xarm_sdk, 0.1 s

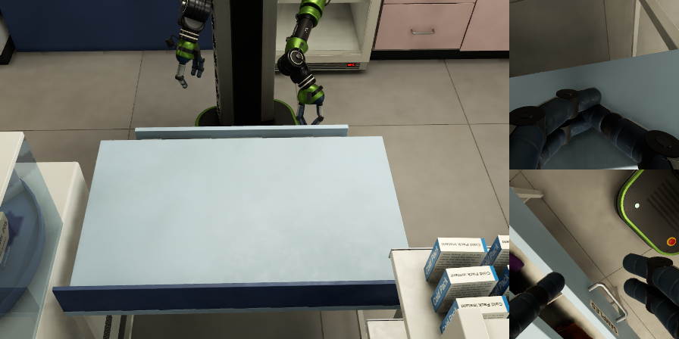R 314 -271 231, 0 1 -100, -74 68 0, 49, tips 0 -34 146, 12 32 147, -12 32 147. L 464 107 61, 51 -12 -85, 42 90 13, 0, tips 0 -1 142, 12 -3 146, -12 -8 146. Base. Camera 1758 -388 1433, -64 15 -76, 22 97 0
right.set_servo_cartesian([313.6, -270.9, 230.7, 179.7, 0.1, -132.5])
right.set_gripper_position(328)
right.move_thumb(0.0, -33.6, 145.5)
right.move_index(11.5, 32.1, 146.8)
right.move_middle(-11.5, 32.3, 146.9)
left.set_servo_cartesian([464.1, 106.7, 61.1, 171.6, 30.4, 150.8])
left.set_gripper_position(0)
left.move_thumb(0.0, -0.7, 142.1)
left.move_index(11.5, -2.9, 145.9)
left.move_middle(-11.5, -7.7, 146.3)
base.move(0.0, 0.0, 0.0)

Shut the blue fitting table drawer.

right.set_servo_cartesian([314.1, -271.1, 230.4, 179.7, 0.1, -132.5])
right.move_index(11.5, 32.0, 146.9)
right.move_middle(-11.5, 32.9, 146.8)
left.set_servo_cartesian([516.4, 95.2, 64.1, 173.7, 33.2, 155.9])
left.set_gripper_position(3)
left.move_thumb(0.0, -13.2, 135.2)
left.move_index(11.5, 10.7, 138.9)
left.move_middle(-11.5, 7.7, 139.3)
